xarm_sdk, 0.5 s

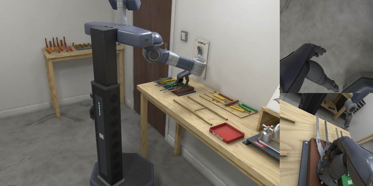R 465 -162 893, -3 3 -100, -76 65 4, 5, tips 17 33 107, 18 61 108, 7 43 74, -10 40 66, -21 39 59. L 108 468 496, -9 -47 -88, -15 -87 48, 96, tips 15 12 123, 21 -106 124, 4 -106 125, -13 -107 122, -28 -104 102. Base. Camera -947 -1185 1612, 63 66 -41, 72 -69 0
right.set_servo_cartesian([464.7, -161.9, 893.4, 177.6, 0.2, -130.9])
right.set_gripper_position(40)
right.move_thumb(17.5, 32.6, 106.8)
right.move_index(17.9, 61.0, 108.3)
right.move_middle(6.5, 43.4, 74.3)
right.move_ring(-9.8, 40.0, 66.5)
right.move_little(-21.1, 38.7, 59.2)
left.set_servo_cartesian([107.5, 467.9, 495.8, 151.4, 0.6, -9.9])
left.set_gripper_position(850)
left.move_thumb(15.1, 12.0, 123.1)
left.move_index(21.1, -105.7, 124.2)
left.move_middle(4.0, -106.2, 125.3)
left.move_ring(-12.5, -106.9, 121.5)
left.move_little(-28.1, -104.4, 102.2)
base.move(0.0, 0.0, 0.0)

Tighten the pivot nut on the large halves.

right.set_servo_cartesian([463.2, -161.6, 893.9, 177.6, 0.1, -122.9])
right.set_gripper_position(0)
right.move_thumb(18.3, 37.1, 103.7)
right.move_index(19.4, 54.4, 104.8)
right.move_middle(6.5, 43.4, 71.3)
right.move_ring(-9.8, 39.9, 63.5)
right.move_little(-21.1, 39.7, 57.2)
left.set_servo_cartesian([107.3, 468.1, 495.7, 151.4, 0.5, -9.9])
base.move(-0.3, -0.2, 0.0)
